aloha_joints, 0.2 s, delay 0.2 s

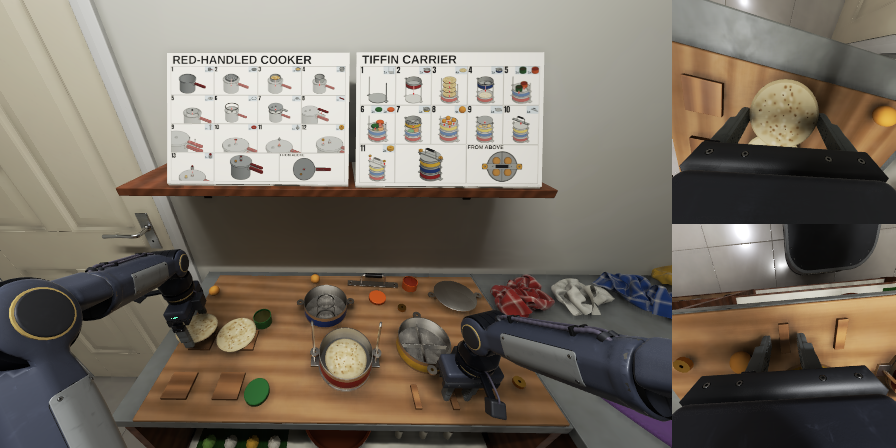R joints 17 9 10 125 -30 47 14, 335 -273 38, 0 0 -100, 1 100 0, 36. L joints 18 29 0 83 -21 63 -90, 495 393 60, 0 0 -100, 99 15 0, 95. Torso joints 435. Base. Head 0 31. Camera 63 1 652, 86 0 -51, 0 -100 0
[0.306, 0.512, -0.009, 1.445, -0.368, 1.097, -1.578, 0.86, 0.292, 0.157, 0.176, 2.190, -0.517, 0.820, 0.249, 0.33, 0.435, 0.000, 0.000, 0.000, 0.001, 0.537]

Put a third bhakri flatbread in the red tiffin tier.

[0.139, 0.491, -0.011, 1.514, -0.381, 1.110, -1.287, 0.85, 0.292, 0.157, 0.176, 2.190, -0.517, 0.820, 0.249, 0.33, 0.435, 0.000, 0.000, -0.001, -0.002, 0.540]
